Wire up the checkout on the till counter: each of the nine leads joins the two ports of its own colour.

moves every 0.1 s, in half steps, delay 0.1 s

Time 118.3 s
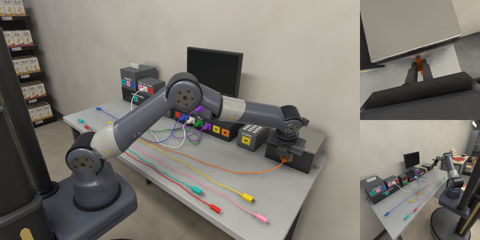C526 R600627424530589534574501433015e501553402

R519498522
R520498523
hold
hold
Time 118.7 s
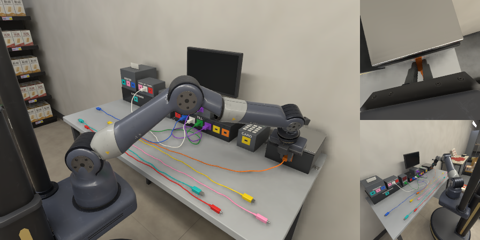C526 R601627425529590534574501433015e502555403

R515498517
R510498510
R502498504
R497498498
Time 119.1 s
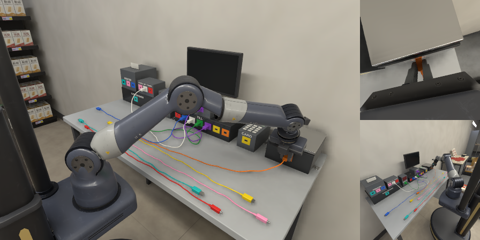C526 R601627425529590534574501433015e502554403

R496498499
hold
hold
R499498502500500500510
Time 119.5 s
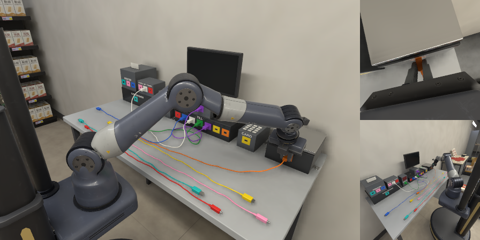C526 R601627425531589535574501433015e501553402

R499498502500500500511
hold
hold
hold
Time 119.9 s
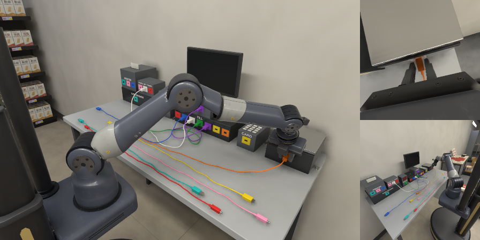C526 R601627425531589535574501433026e501553402

R498496499
R492482491
R482466481500502500500
R464446465500510500500
R450438454500522500500
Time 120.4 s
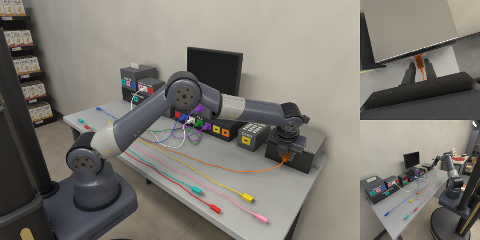C526 R598622422531589534573501431026e496546401

R442452451500538500500
R442476454500550500503
R441488452499556502500
R439492451499556502500
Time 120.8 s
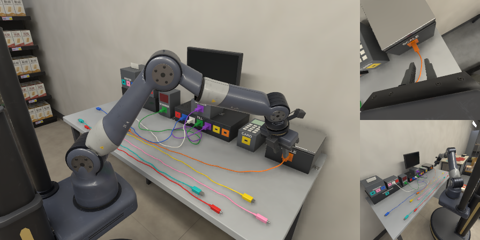C526 R588614413539588525553501415029e485534399

R438498450500554500500
R436502446500556500500
R434504442499556502500
R434506442499556502500
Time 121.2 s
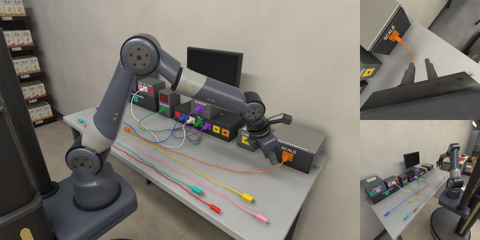C526 R574613402546588507513501401029e471524399

R432508443499556502500
R434510445499558502500
R441520452500558500500
R451534465500556500500
